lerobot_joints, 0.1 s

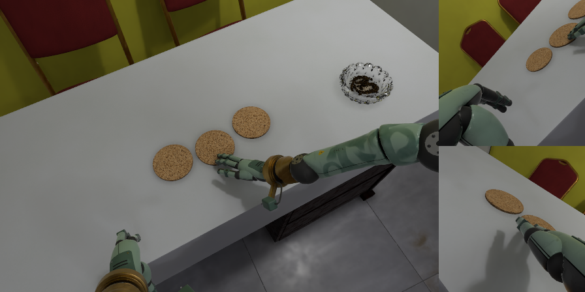R joints 105 19 37 90 -141 -13 115, 477 -43 754, -7 32 -95, 97 23 1, 26, tips 47 87 62, 22 120 81, 6 132 82. L joints 161 28 9 132 68 24 -85, 388 196 887, 0 0 -100, -100 0 0, 81, tips 13 10 103, 18 -89 104, 3 -90 105. Torso joints 588. Camera 245 88 1420, 47 -18 -87, -46 -89 -6
{"right_j1.pos": 104.7, "right_j2.pos": 18.7, "right_j3.pos": 37.3, "right_j4.pos": 89.6, "right_j5.pos": -141.0, "right_j6.pos": -13.2, "right_j7.pos": 115.0, "right_grip.pos": 33, "right_thumb_x.pos": 46.9, "right_thumb_y.pos": 87.2, "right_thumb_z.pos": 61.9, "right_index_x.pos": 22.4, "right_index_y.pos": 120.4, "right_index_z.pos": 81.1, "right_middle_x.pos": 5.9, "right_middle_y.pos": 131.7, "right_middle_z.pos": 81.9, "left_j1.pos": 161.4, "left_j2.pos": 27.8, "left_j3.pos": 8.6, "left_j4.pos": 132.0, "left_j5.pos": 68.4, "left_j6.pos": 24.3, "left_j7.pos": -85.3, "left_grip.pos": 100, "left_thumb_x.pos": 12.7, "left_thumb_y.pos": 10.3, "left_thumb_z.pos": 103.3, "left_index_x.pos": 17.8, "left_index_y.pos": -89.0, "left_index_z.pos": 104.3, "left_middle_x.pos": 3.5, "left_middle_y.pos": -89.5, "left_middle_z.pos": 105.3, "t1.pos": 587.7}

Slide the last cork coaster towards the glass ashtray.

{"right_j1.pos": 104.0, "right_j2.pos": 12.6, "right_j3.pos": 31.4, "right_j4.pos": 79.9, "right_j5.pos": -135.1, "right_j6.pos": -5.1, "right_j7.pos": 114.5, "right_grip.pos": 30, "right_thumb_x.pos": 47.0, "right_thumb_y.pos": 87.2, "right_thumb_z.pos": 62.0, "right_index_x.pos": 22.1, "right_index_y.pos": 120.3, "right_index_z.pos": 81.1, "right_middle_x.pos": 2.9, "right_middle_y.pos": 128.7, "right_middle_z.pos": 84.9, "left_j1.pos": 160.8, "left_j2.pos": 27.5, "left_j3.pos": 8.7, "left_j4.pos": 131.4, "left_j5.pos": 68.7, "left_j6.pos": 24.1, "left_j7.pos": -85.6, "left_grip.pos": 100, "left_thumb_x.pos": 12.7, "left_thumb_y.pos": 10.3, "left_thumb_z.pos": 103.3, "left_index_x.pos": 17.8, "left_index_y.pos": -89.0, "left_index_z.pos": 104.3, "left_middle_x.pos": 3.5, "left_middle_y.pos": -89.5, "left_middle_z.pos": 105.3, "t1.pos": 587.5}
